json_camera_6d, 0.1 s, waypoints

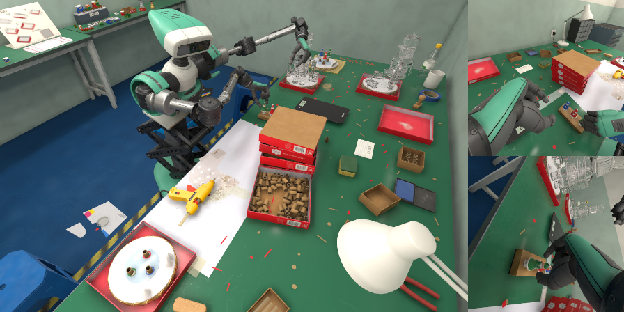R 162 -289 1336, 37 89 26, 77 -46 45, 20, tips 15 22 124, 16 71 125, 6 43 74, -10 40 66, -21 39 60. L 321 -490 1287, -51 83 23, -61 -54 58, 16, tips 15 -25 124, 15 -68 126, 7 -43 74, -10 -40 66, -21 -39 60. Base. Camera 809, -2 -72 -70
{"right": {"position": [0.162, -0.289, 1.336], "rotation": [-0.516, -0.035, 0.856, 0.770, -0.456, 0.446], "gripper": 0.020, "thumb": [0.015, 0.022, 0.124], "index": [0.016, 0.071, 0.125], "middle": [0.006, 0.043, 0.074], "ring": [-0.010, 0.040, 0.066], "little": [-0.021, 0.039, 0.060]}, "left": {"position": [0.321, -0.490, 1.287], "rotation": [-0.607, -0.160, -0.779, -0.608, -0.538, 0.584], "gripper": 0.016, "thumb": [0.015, -0.025, 0.124], "index": [0.015, -0.068, 0.126], "middle": [0.007, -0.043, 0.074], "ring": [-0.010, -0.040, 0.066], "little": [-0.021, -0.039, 0.060]}, "base": [0.000, 0.000, 0.000]}

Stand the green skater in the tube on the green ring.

{"right": {"position": [0.165, -0.278, 1.338], "rotation": [-0.517, -0.031, 0.855, 0.765, -0.464, 0.446], "gripper": 0.019, "thumb": [0.015, 0.022, 0.124], "index": [0.015, 0.071, 0.125], "middle": [0.006, 0.043, 0.074], "ring": [-0.010, 0.041, 0.066], "little": [-0.021, 0.039, 0.060]}, "left": {"position": [0.321, -0.490, 1.288], "rotation": [-0.606, -0.160, -0.779, -0.608, -0.539, 0.584], "gripper": 0.015, "thumb": [0.015, -0.025, 0.124], "index": [0.015, -0.068, 0.125], "middle": [0.006, -0.043, 0.074], "ring": [-0.010, -0.040, 0.066], "little": [-0.021, -0.039, 0.060]}, "base": [0.000, 0.000, 0.000]}
